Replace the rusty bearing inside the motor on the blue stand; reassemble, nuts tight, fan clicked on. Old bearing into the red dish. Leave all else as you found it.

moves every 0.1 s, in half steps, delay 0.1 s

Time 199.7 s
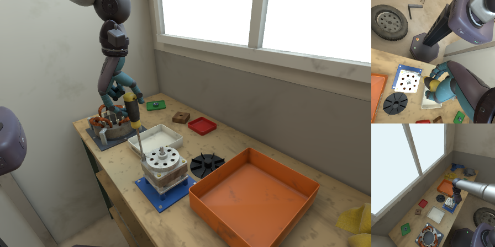C531 R461560378543588520415547475038t515520625i524574625m506571625r490540566l479540559e389453366

Rt501513497i500494499m500497498r500500497l500500498
Rt500511498i500495499m500498498
Ri499495499m500495498r500500497l500500497
Rt500508499i499493499m500493498r500500497
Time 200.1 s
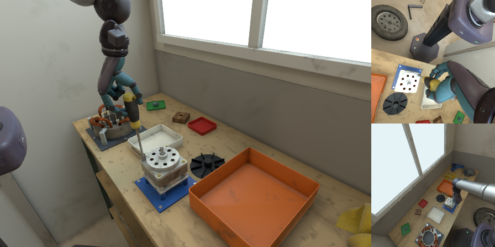C531 R461560378543588520415546475034t516524624i524574625m506571625r490540564l479540558e389453366

R500500496501484498500t500509498r500500497l501500498
R502500495501458498500r500500497l501501498
R503500493501420498500t500511498i499492499m500492498r500500497l500501498
R509500491501382498500t500513497i499491498m500491497l500500498
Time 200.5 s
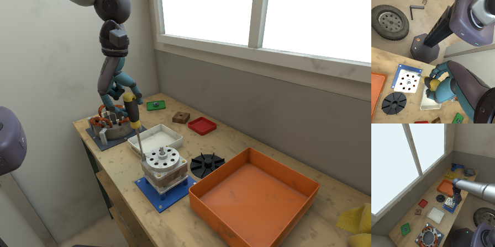C531 R461560378541588522417546470033t515524624i524573625m506571625r490540560l479540555e389453366

R510500492501354498500t500514497r500501497l500500498
R512500492501340498500l500501498
R512500497501334498500l500501498
R513500500501332498500r499501499e503498479
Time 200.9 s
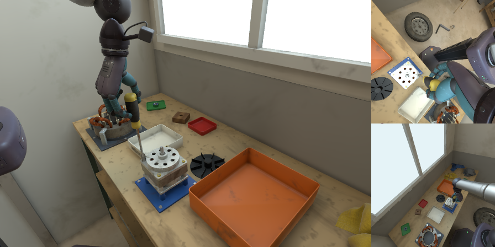C531 R462560377519588543453547425033t515524624i524573625m506571625r491541557l479541553e390453365

R513500501500330500500e504498477
R513500506502330501500
R510500507502330501500r500502499l500501499
R508500510503330499500
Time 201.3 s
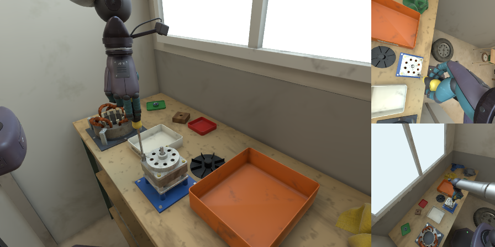C531 R462560377479588542527546416033t515525624i524573625m506571625r490542556l478541552e391453362

R503500512503330499500
R500500513503330499500
R496498514502330501500
R494500513502330501500
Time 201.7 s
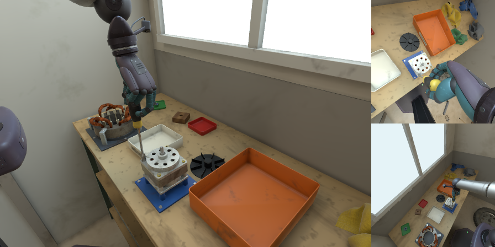C531 R463560378454588510582547467033t515525624i524573625m506571625r490543556l478542551e391453359

R491500511502330501500
R489500510501330503500
R485500509501330503500
R484500506499330502500
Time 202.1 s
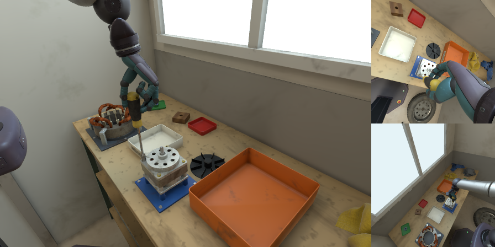C531 R463560378463588471578547542033t515525624i524573625m506571625r490543556l478542551e392453356

R483500503501332503500
R483500499499332502500
R483500494499330502500e514506465
R484500493499330502500
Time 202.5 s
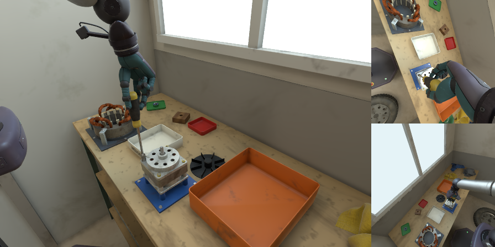C531 R462560379499588453517547587033t515525624i524573625m506571625r490543556l478542551e393453352

R485500489499330502500
R487500485499330502500
R490500484497330501500
R492500483497330501500
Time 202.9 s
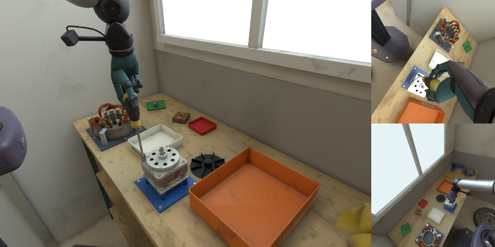C531 R461560379536588469444547569033t515525624i524573625m506571625r490543556l478542551e394454347

R497500483498344499500
R500500487498366499500
R501500489498404499500
R501500494498442499500
